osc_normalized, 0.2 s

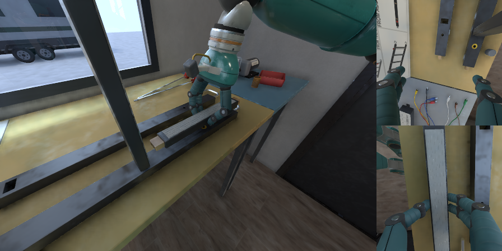R 349 -259 64, 7 14 -99, 100 0 7, 27, tips 0 -23 145, 12 21 146, -12 21 146. L 428 478 162, 21 6 -98, -97 -9 -21, 126, tips 0 75 145, 12 -74 147, -12 -74 147. Base. Head -40 40. Camera 173 -55 253, 59 -49 -64, -64 -77 0

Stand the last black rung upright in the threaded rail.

[0.007, -0.048, 0.138, 0.136, 0.010, -0.005, 0.80, 0.000, 0.000, 0.000, 0.000, 0.000, 0.000, 0.000, 0.000, 0.000, 0.000, 0.000, 0.000, 0.000, 0.000, 0.000, -1.00, 0.000, 0.000, 0.000, 0.000, 0.000, 0.000, 0.000, 0.000, 0.000, 0.000, 0.000, 0.000, 0.000, 0.000]
